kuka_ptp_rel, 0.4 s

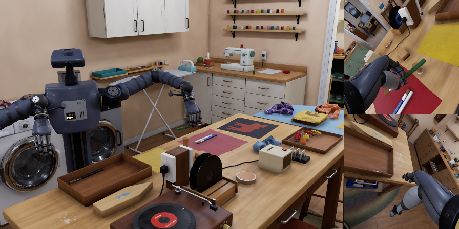R joints 80 45 -60 126 60 -103 69, 485 -153 152, 0 0 -100, 100 0 0, 96, tips 15 -12 123, 21 106 124, 4 106 125, -13 107 122, -28 104 102. L joints 51 115 -56 98 117 -49 -20, 386 595 128, 1 -1 -100, -100 5 -1, 10, tips 15 -34 125, 21 -60 126, 4 -58 126, -13 -56 122, -27 -56 109. Torso joints 618. Base. Camera 1966 -92 734, -90 33 -30, 35 94 -2

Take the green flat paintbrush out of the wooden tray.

L: PTP_REL {A1 0.99, A2 0.82, A3 -7.47, A4 -9.55, A5 1.65, A6 3.45, A7 -1.01}
L: GRIP(0.0)
